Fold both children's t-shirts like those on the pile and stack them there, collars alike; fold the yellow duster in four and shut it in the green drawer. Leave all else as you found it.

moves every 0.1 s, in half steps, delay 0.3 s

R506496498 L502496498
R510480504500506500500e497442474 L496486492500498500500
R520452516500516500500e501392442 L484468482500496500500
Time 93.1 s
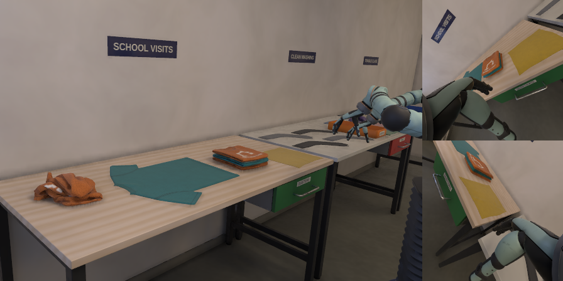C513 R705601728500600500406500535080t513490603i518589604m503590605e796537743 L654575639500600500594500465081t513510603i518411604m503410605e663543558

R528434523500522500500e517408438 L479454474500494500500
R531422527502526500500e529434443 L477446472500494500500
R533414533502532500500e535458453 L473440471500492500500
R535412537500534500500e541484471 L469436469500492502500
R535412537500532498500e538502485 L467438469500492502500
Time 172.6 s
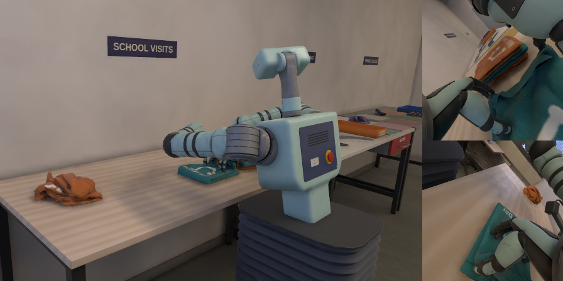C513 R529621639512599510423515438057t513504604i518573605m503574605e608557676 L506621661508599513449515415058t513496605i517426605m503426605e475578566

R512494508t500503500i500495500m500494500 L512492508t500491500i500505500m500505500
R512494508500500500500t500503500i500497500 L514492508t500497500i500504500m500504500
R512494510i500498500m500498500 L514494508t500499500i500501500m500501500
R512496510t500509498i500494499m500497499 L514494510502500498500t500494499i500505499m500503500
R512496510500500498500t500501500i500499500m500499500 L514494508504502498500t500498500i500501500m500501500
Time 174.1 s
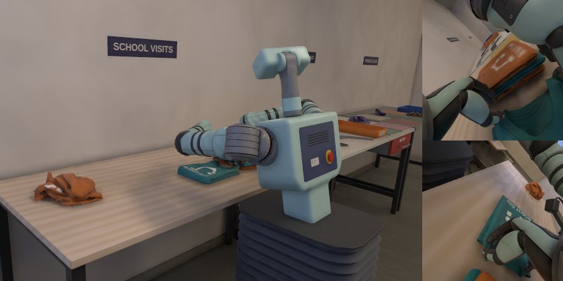C513 R539618650515598512424519438012t513527603i518551604m504553604e620554675 L517618672510598516449519416024t513479604i517443605m503442605e484577574

R506446496496518506500t500492500i500507500m500508500 L477454464494502504500t500509500i500491500m500491500e472466483
R508456494498528500500t500492500i500508500m500508500 L455460439t500514500i500486500m500486500
R506458494500532498500 L445462427498504500500t500513500i500487500m500487500
R508458496500534500500 L444462423
R510460496500534500500 L446462425500504498500
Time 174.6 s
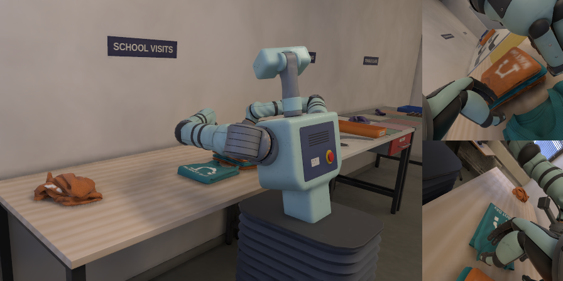C513 R541604650508600506417510445028t512519605i518559605m504559606e627548673 L515607668505599509448510415029t513482604i517440605m503440605e481568574

R510460496500532500500 L445462427500506498500
R510460496500532500500 L445462427
R508460496500532500500 L446464425498504500500
R508460494500532500500 L444464425498504500500
R510460496500532500500 L444462425498504500500e473480433
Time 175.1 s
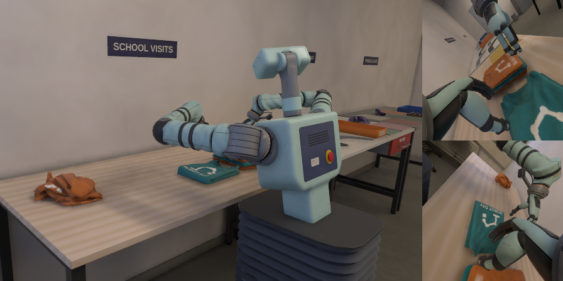C513 R544594649510600502404510474040t512513604i518566605m504565605e633542669 L500597648506599509445511417055t513494604i518427605m503427605e465564556

R510458496500532500500 L444464425498506500500e477480434
R510458496500534500500 L445462427
R508460496500534498500 L445462427498504498500
R508462496500530498500 L447464431498504498500
R506476496500518500500 L469480457
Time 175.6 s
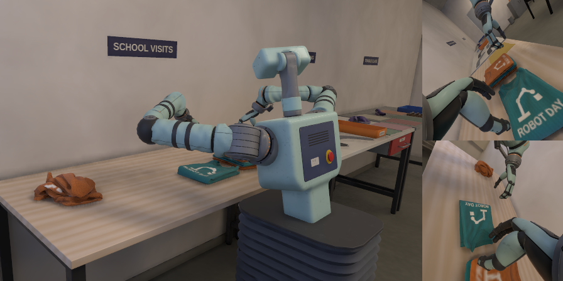C513 R546583648509600499401509505040t512513604i518566605m504565605e637537667 L484587628505599509442510419055t513495604i518427605m503427605e456559536

L490492484
L500496498
hold
hold
hold
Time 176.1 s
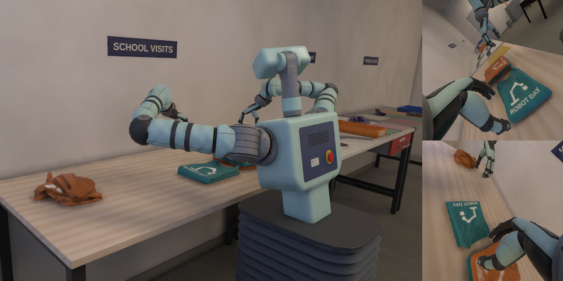C513 R548576648509600497404510527040t512513604i518566605m504565605e637534665 L474581614506599508440510421055t513495604i518427605m503427605e454557523

B499502498
B496509491
B493518481
B489526471
B486535463
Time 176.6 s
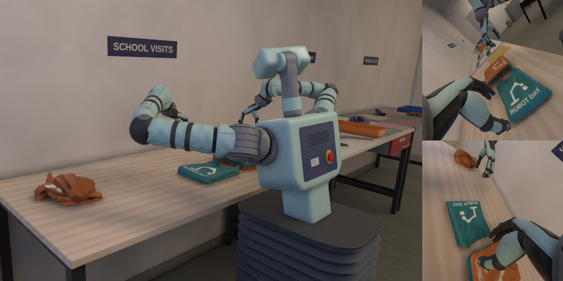C513 R548576648509600497404510527040t512513604i518566605m504565605e638534663 L474581615506600508440510421055t513495604i518427605m503427605e453556523

B483543455
B481549447
B479554442
B478559438
B477561436
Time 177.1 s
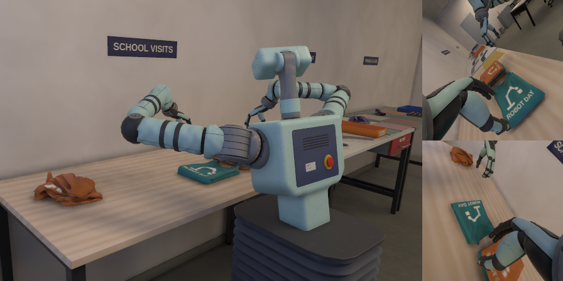C513 R555576636509600496408510538040t512513604i518566605m504565605e645534642 L477581612507600507431510429055t513495604i518427605m503427605e445556523

B477562435
B478561435
B478559437
B479556442
B481550447
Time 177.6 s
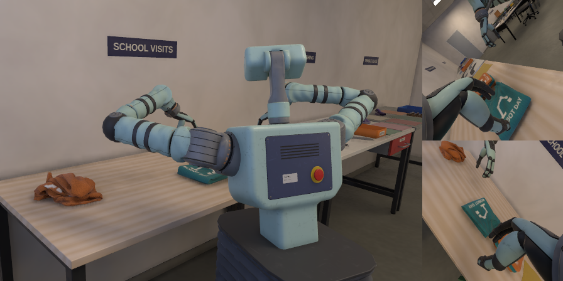C513 R563576606507600494421510561040t512513604i518566605m504565605e652534584 L482580604509599505414510450055t513495604i518427605m503427605e427557529

B483544453
B485537461
B488528470
B492519479
B496510489
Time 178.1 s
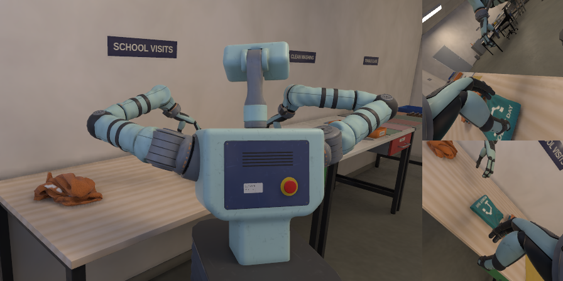C513 R564576585506600492435510575040t512513604i518566605m504565605e648534550 L484581598510599503406510467055t513495604i518427605m503427605e417557534

hold
hold
hold
hold
hold
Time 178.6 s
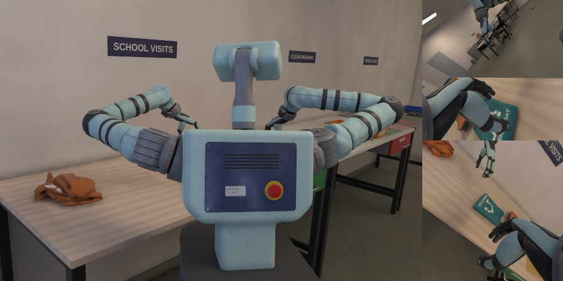C513 R563576577506599492440510579040t512513604i518566605m504565605e645534537 L485581596510599502404510473055t513495604i518427605m503427605e413557536

hold
hold
hold
R468514511506514500500t500498500i500502500m500502500 L494512514502496498500t500494500i500506500m500505500
R435528525512528502500 L487524530502492494500
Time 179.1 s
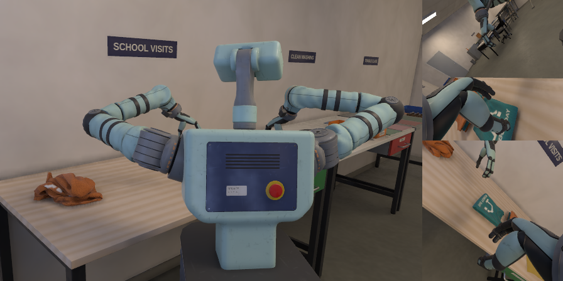C513 R563576577506600492440510579040t512513604i518566605m504565605e645534537 L485581596510599502404510473055t513495604i518427605m503427605e413556536

R423534530514532502500 L483530536502490494500t500495500m500505500
R423536530514532502500 L485530536504490494500t500495500i500503500m500501500
R423534526514532502500 L485530534504490494500t500499500i500500501m500501500
R423534526516532502500 L487528534504490494500
R425534526516532502500 L487528534504490494500i500499500
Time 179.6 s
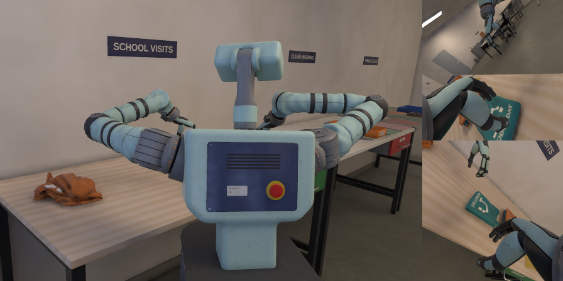C513 R553582583504600497454504589043t512512604i518567605m503567605e636535550 L483585602513599504406513469045t513490604i517432605m503431605e414560537

R425534528516530502500 L487530534504490496500t500501500
R423536528516530502500 L487530534504490494500
R425536528516532504500 L487528536504490494500
R425534528516532504500 L487528536504490494500
R425534528516532502500 L487528534504490496500
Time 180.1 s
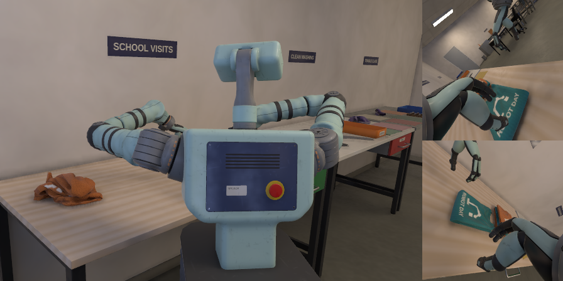C513 R532592592504600509483492598043t512511604i518567605m503567605e608535569 L479595612518598508410519461044t513488604i517432605m503432605e416567538

R425534528516532502500 L489530534504490496500
R425534528516532502500 L489528534504490494500
R425534528514532504500 L489528534504490494500
R429532525514528504500 L489528532504490496500
R460520513510516502500 L496516518502494498500
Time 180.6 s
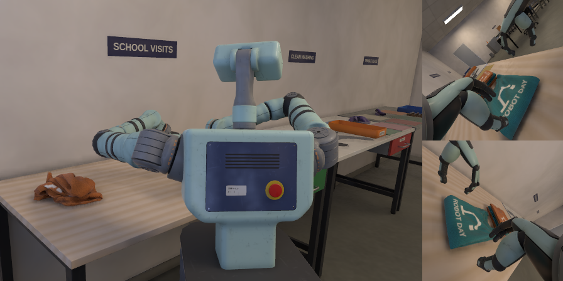C513 R511603601507598521514479597043t512511604i518567605m503567605e575539574 L475604623522597512415526453044t513489604i517432605m503432605e420574541

R488504502 L500500504
R502496498
R504496498502500502500
R502498498
hold
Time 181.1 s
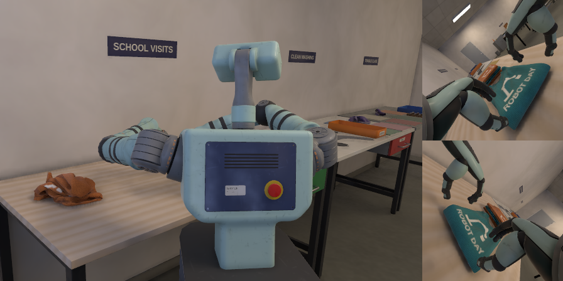C513 R497610607511596527533471590043t512511604i518567605m503567605e554546571 L473610630525595515420530449044t513489604i517432605m503432605e423578543

L502498498
hold
R504496498 L506494498
R506496498 L506494498
hold
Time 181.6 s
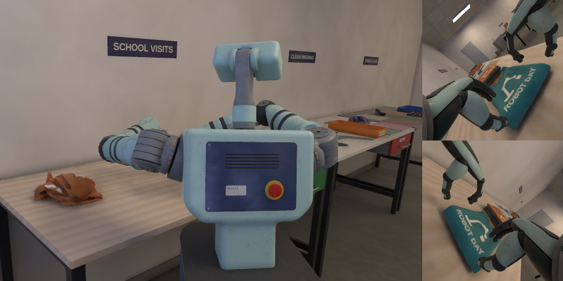C513 R497610607510596528533470590043t512511604i518567605m503567605e554546571 L473610630525596516419530449044t513489604i517432605m503432605e423578543

L504496498
hold
hold
R504514496508498496500t500501500i500499500m500499500 L502512496506500492500t500496500i500504500m500504500
R508530498516496494500t501506500i500497500m500498500 L504530494510500484500t500495500i500503500m500502500
R508536498520496494500t500503500i500498500 L504538492512498482500t500498500i500502500m500502500
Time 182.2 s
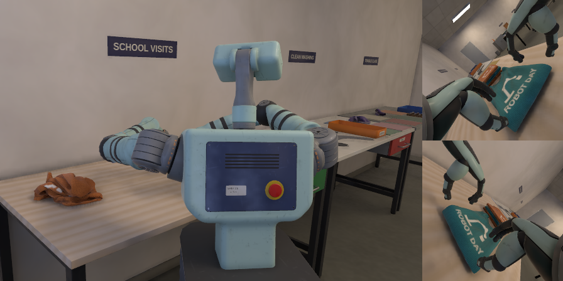C513 R497610607510596528533470590043t512511604i518567605m503567605e555546571 L474610630525596516419530449044t513489604i517432605m503432605e424578543

R504538496520496492500t500504500i500498500e488548500 L504536494512498482500t500498500i500502500m500501500e504544484
R500536492518494492500t501509498i500494499m500496499e528634515 L504532494510500484500t500492498i500506499m500504499
R510528498518496494500t500502500i500499500m500499500e546654513 L504530494510500486500t500498500i500502500m500501500
R518522508514500498500t500498500i500499500m500499500e528596501 L508524498508500490500t500501500m500501500
R510514506508500500500e510544496 L510512500
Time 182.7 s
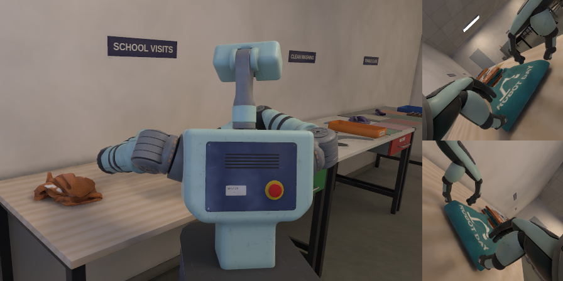C513 R498618607514589543527455585037t513515604i518565605m504565605e554562572 L474618629538589525425546452037t513485604i517436605m503435605e423590538

R506506504e504520498 L508506502i500499500
R506504506 L508502502
R508504508 L510502504500500500500
R508504508 L510504504
R506502504 L508502502
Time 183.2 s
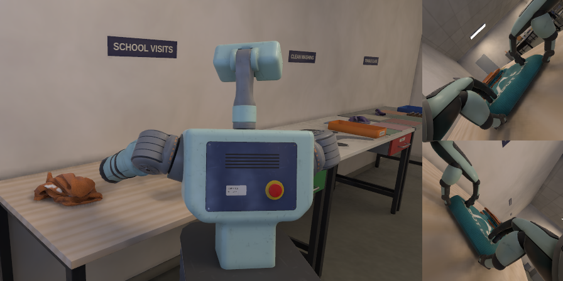C513 R500624609516585550526448582035t513515604i518563605m504564605e558576572 L476624630544585528428552454035t513484604i517437605m503437605e426595538

hold
hold
hold
hold
R502498498t500502500i500498500m500497500 L504498498t500498500i500502500m500502500
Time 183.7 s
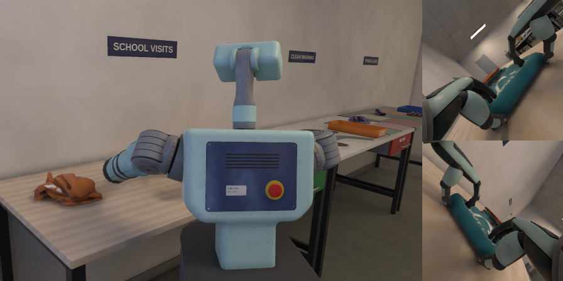C513 R501625611516585550526448582036t513515604i518563605m504564605e559576572 L478625631544585528428552454035t513485604i517437605m503437605e428595538

R502498500t500504500i500496500m500495500 Lt500495500i500505500m500505500
R504500500t500504500i500496500m500495500 L504498498
Rt500504500i500496500m500495500 Lt500496500i500505500m500505500
R504498498t500504500i500496500m500495500 L504498500t500496500i500505500m500505500
R502500498i500496500m500495500 Li500505500m500505500
R502500498t500503500i500496500m500495500 L502500498t500496500i500505500m500505500
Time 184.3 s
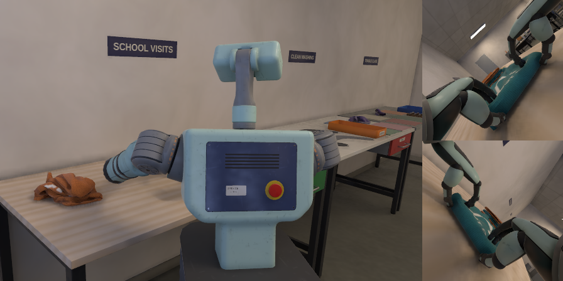C513 R501626611516585550525448582027t513519604i518559605m504559605e559576572 L478625631544585528428552454026t513480604i517442605m503441605e428596539

R504498500t500503500i500496500m500495500 L502500498t500496500i500505500m500505500
R504500500t500503500i500496500m500494500 L504500498t500496500i500505500m500505500
Rt500504500i500496500m500494499 Lt500496500i500506500m500505500
R504500498i500495500m500494499 L504498498t500495500i500506500m500506500
R504500500t500504500i500495500m500494499 L504500500t500495500i500507500m500506500
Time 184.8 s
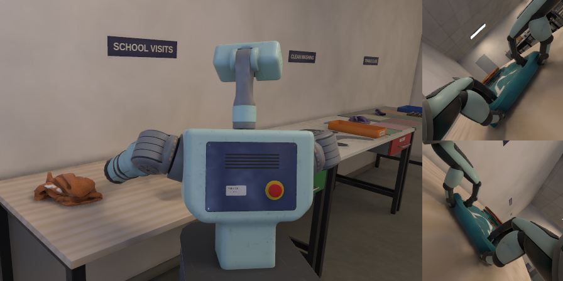C513 R501626611516585550525448582018t513523604i518554605m504553606e559577572 L478626632544585528428552454017t513477605i517447606m503448605e429596539

R504500500t499504500i500495500m500494500 Lt499494499i500508499m500506499
Rt499504500i500494500m500494500 L504500498t499494499i500509498m500507499
R502502500t499505500i500493500m500493499 Lt499498500i500510498m500508499
Rt499501500i500492499m500492499 Li500504499
Ri500491498m500497498 Lt500494499i499506498m500504498
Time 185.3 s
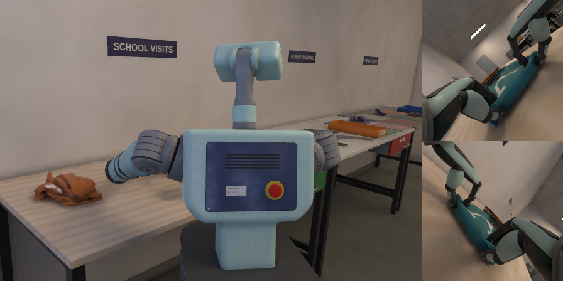C513 R501626611515585550526448582009t513526605i518549606m503547607e559577572 L479626632544585528428552454008t513474605i518453607m503453606e429596539

R504502500t500507498i499493498m500494497 Lt501485496i498511496m501507496
Rt501515496i498489496m501492496 Lt501477492i498515494m501509495
Rt501522493i497485494m501490495 Lt502475491i498516493m501510495
Rt502524492i498484493m501490495
hold
Ri502484493 Li496516493m501510495
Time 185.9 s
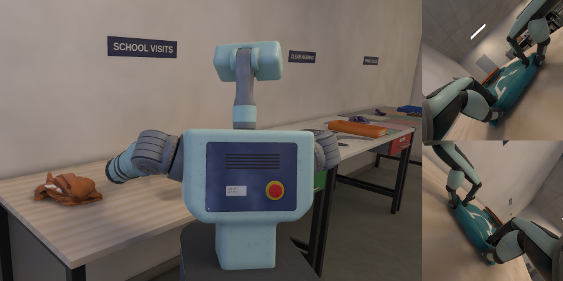C513 R501626612515585550526448581006t513526605i518545606m503545607e559577572 L479626632544585529428552454004t513473605i518456606m503456607e429596539

Rt502523491m501489495 Lt501476491
R502500500 L500498500
R502490500498500500500 L500490500498500502500
R504480500496500500500 L502480500498500504500
R506474500496500500500 L504474500498500504500
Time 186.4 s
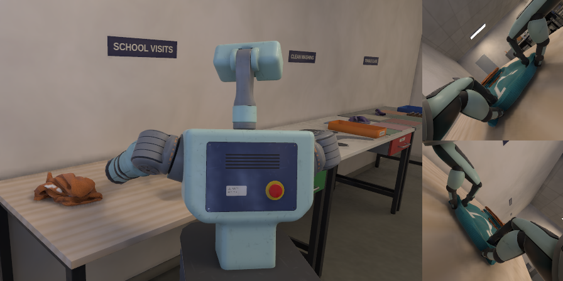C513 R501626612515585550526448581005t512527605i516545606m502545607e559577572 L479626632544585528428552454003t513473605i517457606m501457606e430596539

R506470498496500502500 L504470500498500504500
R504470498496500502500 L504470498498500504500
R504470500496500502500 L504470498496500504500
R506464502494498502500 L504462502496500506500
R510456506492498502500 L506454504496498508500
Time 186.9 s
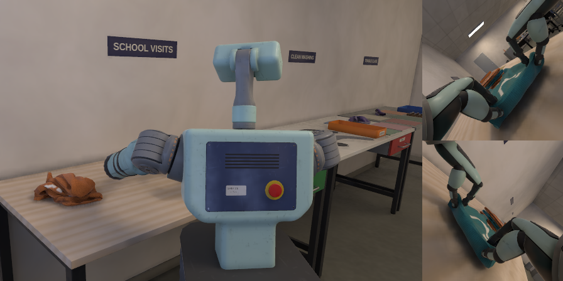C513 R502620612515587546526451584005t512527605i516544606m502544607e561573573 L479621632541587526427549453003t513473605i517457606m501458606e428592541

R512452506492498502500e518466508 L510450504494496508500
R510450504492496504500 L510452502494496508500
R510452504490496504500 L506452502496498508500
R510452506490498502500 L508450502496498508500t502475491
R510452508492498502500 L508452504494496508500
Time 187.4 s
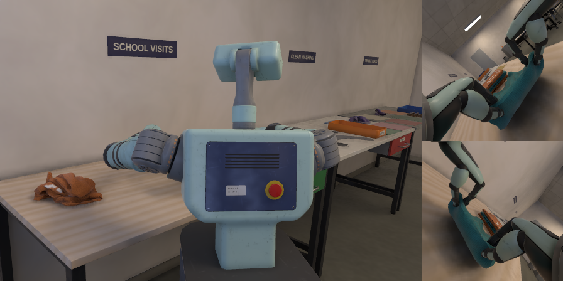C513 R503609614511591540524458588005t512527605i516544606m502544607e566565575 L480609634535591523425541449003t513473605i517457606m501458606e427582544

R512452508490496502500 L508452504494494508500
R514448512490490502500 L508448502494492508500e506454512
R516446514492486502500 L506446502494486508500
R516446516492486502500 L506446504494484508500i499516493
R516448518490484502500 L508444504494484508500
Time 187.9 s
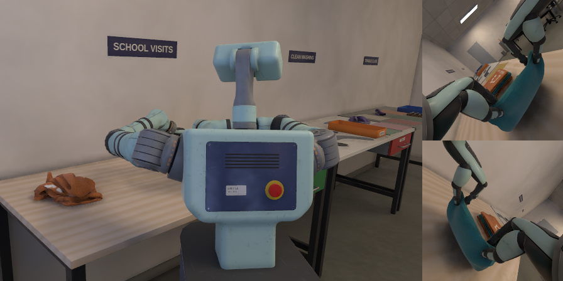C513 R505597617508595532520467592005t513527605i516544606m502544607e572558577 L482597635527594519424533443003t513473606i517457606m501458606e427571547

R516448518490484502500 L508446502494484508500
R518446518492484502500 L508446502494484508500
R516446518492484502500 L506446504494484508500
R516448518490484502500 L506448504496484506500
R514456520492480500500 L508454500496480504500
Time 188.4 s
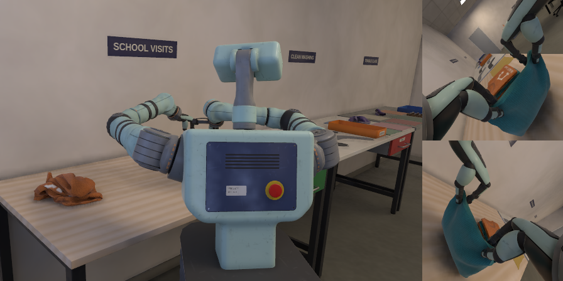C513 R509582622502597524506476597004t513526605i515544606m502543607e581553577 L483583637517597516432523430003t512473606i517458606m501458606e429558549

R512462520496476500500 L508460496496476504500
R512464522496476500500t501524491 L506462494496476504500
R512464522496476498500 L506462496496476502500
R512464522498476498500i501484493 L506462496496476502500
R512464522498476500500 L506464496498476502500e520462502
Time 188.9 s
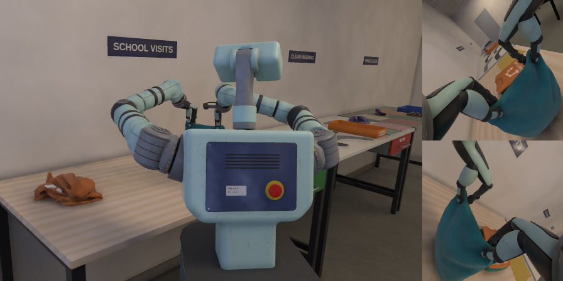C513 R512572628498598518489482598004t514526605i515544606m503543606e585550577 L484572637511598514445518418003t512473606i517458605m501458606e432549550

R510464520496476500500 L508464496498474502500
R510464520496476500500 L508462494496474502500
R512464520496476500500 L506462494496476502500
R510464520496474498500 L506464496496476504500
R510464522498474498500 L506464496496476504500
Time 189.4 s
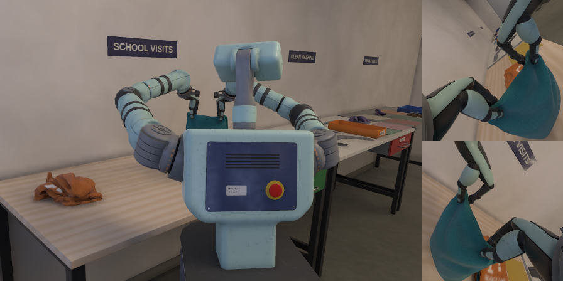C513 R515562635496599513464487592004t515526606i516544606m503542606e587548577 L486562637506599512469513406003t511473606i517458605m501458606e437537549

R510468520498478500500 L506466496498478502500
R506480508498488500500 L504478496500486502500
hold
L498496496500500500500
hold
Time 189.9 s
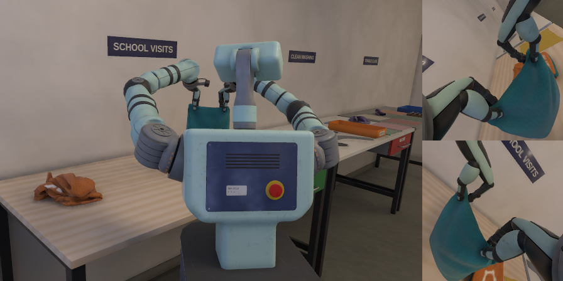C513 R517554641494600508445490583003t516526606i516544606m503541606e584545576 L487554637501599510488510401003t511473606i517458605m501458606e443530549

hold
hold
hold
hold
hold
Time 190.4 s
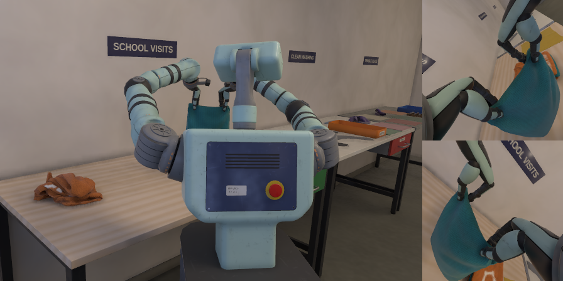C513 R517554641495600508446490583003t516526606i516544606m503541606e584545576 L487554637501599510488510401003t511473606i517458605m501458606e443530549

hold
hold
hold
hold
hold
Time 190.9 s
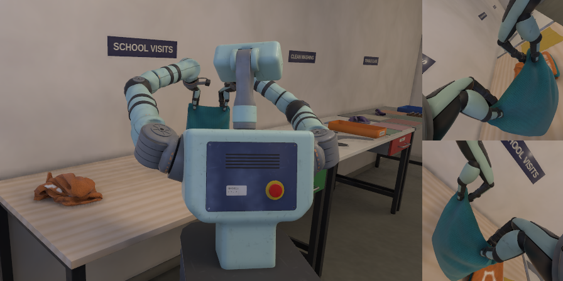C513 R517554641495600508446490583003t516526606i516544606m503541606e584545576 L487554637501599510488510401003t511473606i517458605m501458606e443530549

hold
hold
hold
B501497502
B503492504
L504498498 B505486507
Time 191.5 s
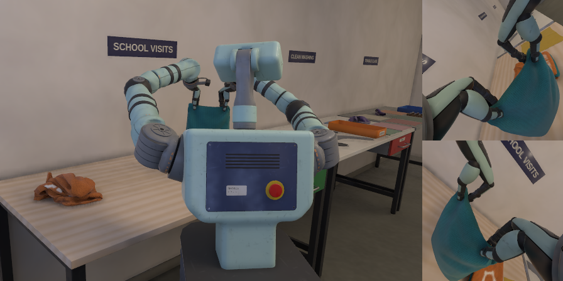C513 R517554641495600508446490583003t516526606i516544606m503541606e584545576 L487554637501599510488510401003t511473606i517458605m501458606e443530549

B507479511
B509473514
B511468516
B513464519
B515459522
